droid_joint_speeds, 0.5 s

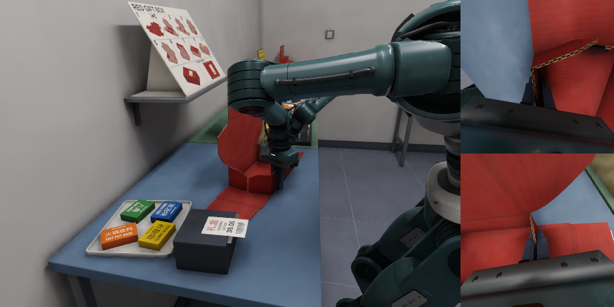R joints 69 33 -101 102 25 -59 81, 525 -87 35, 63 13 -76, 20 -98 1, 3. L joints 85 22 -116 100 78 -64 158, 403 67 15, 2 0 -100, 97 -24 2, 10. Torso joints 419. Base. Camera 67 801 453, 53 -76 -38, -83 -55 -4

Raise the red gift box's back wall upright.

[0.00, 0.06, 0.00, 0.01, 0.00, 0.04, -0.03, 0.97, -0.05, -0.07, 0.01, -0.09, -0.01, 0.01, 0.00, 0.93, 0.000, 0.000, 0.000, 0.000]
